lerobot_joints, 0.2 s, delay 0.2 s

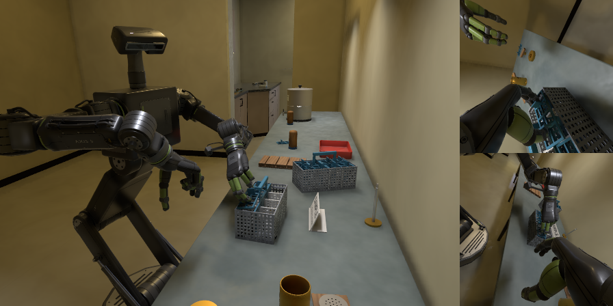R joints 106 73 -103 95 127 -71 -61, 439 -326 207, 1 1 -100, 23 97 1, 77, tips 15 1 124, 24 93 126, 6 93 125, -10 40 66, -21 39 60. L joints 60 11 -64 98 39 -74 -18, 509 -75 131, 50 16 -85, -17 98 9, 53, tips 15 -13 125, 23 -81 126, 6 -81 125, -11 -43 56, -22 -42 51. Torso joints 387. Base. Camera 879 -881 530, -45 84 -29, 88 47 -3
{"right_j1.pos": 106.4, "right_j2.pos": 73.4, "right_j3.pos": -103.4, "right_j4.pos": 94.9, "right_j5.pos": 126.8, "right_j6.pos": -71.3, "right_j7.pos": -61.0, "right_grip.pos": 80, "right_thumb_x.pos": 15.0, "right_thumb_y.pos": 0.9, "right_thumb_z.pos": 124.4, "right_index_x.pos": 23.8, "right_index_y.pos": 92.8, "right_index_z.pos": 125.6, "right_middle_x.pos": 5.9, "right_middle_y.pos": 93.2, "right_middle_z.pos": 125.3, "right_ring_x.pos": -9.9, "right_ring_y.pos": 40.0, "right_ring_z.pos": 65.8, "right_little_x.pos": -21.5, "right_little_y.pos": 39.4, "right_little_z.pos": 59.8, "left_j1.pos": 60.3, "left_j2.pos": 10.9, "left_j3.pos": -64.1, "left_j4.pos": 98.4, "left_j5.pos": 39.3, "left_j6.pos": -74.5, "left_j7.pos": -17.8, "left_grip.pos": 56, "left_thumb_x.pos": 14.6, "left_thumb_y.pos": -12.6, "left_thumb_z.pos": 124.5, "left_index_x.pos": 23.5, "left_index_y.pos": -81.0, "left_index_z.pos": 125.5, "left_middle_x.pos": 6.2, "left_middle_y.pos": -81.2, "left_middle_z.pos": 125.1, "left_ring_x.pos": -10.5, "left_ring_y.pos": -42.8, "left_ring_z.pos": 56.2, "left_little_x.pos": -21.9, "left_little_y.pos": -41.8, "left_little_z.pos": 50.9, "t1.pos": 387.4, "forward.pos": 0.0, "left.pos": 0.0, "turn_left.pos": 0.0}

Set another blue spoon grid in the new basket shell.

{"right_j1.pos": 106.4, "right_j2.pos": 73.4, "right_j3.pos": -103.4, "right_j4.pos": 94.9, "right_j5.pos": 126.8, "right_j6.pos": -71.3, "right_j7.pos": -61.0, "right_grip.pos": 80, "right_thumb_x.pos": 15.0, "right_thumb_y.pos": 1.2, "right_thumb_z.pos": 124.5, "right_index_x.pos": 23.7, "right_index_y.pos": 92.7, "right_index_z.pos": 125.6, "right_middle_x.pos": 5.8, "right_middle_y.pos": 93.3, "right_middle_z.pos": 125.3, "right_ring_x.pos": -9.9, "right_ring_y.pos": 39.9, "right_ring_z.pos": 65.8, "right_little_x.pos": -20.9, "right_little_y.pos": 39.5, "right_little_z.pos": 59.0, "left_j1.pos": 60.0, "left_j2.pos": 9.9, "left_j3.pos": -63.2, "left_j4.pos": 95.8, "left_j5.pos": 42.3, "left_j6.pos": -74.3, "left_j7.pos": -18.5, "left_grip.pos": 40, "left_thumb_x.pos": 15.7, "left_thumb_y.pos": -35.5, "left_thumb_z.pos": 120.6, "left_index_x.pos": 22.6, "left_index_y.pos": -69.2, "left_index_z.pos": 124.4, "left_middle_x.pos": 5.5, "left_middle_y.pos": -70.3, "left_middle_z.pos": 122.9, "left_ring_x.pos": -10.8, "left_ring_y.pos": -43.1, "left_ring_z.pos": 56.1, "left_little_x.pos": -21.4, "left_little_y.pos": -41.8, "left_little_z.pos": 50.8, "t1.pos": 387.5, "forward.pos": 0.0, "left.pos": -0.1, "turn_left.pos": 0.0}
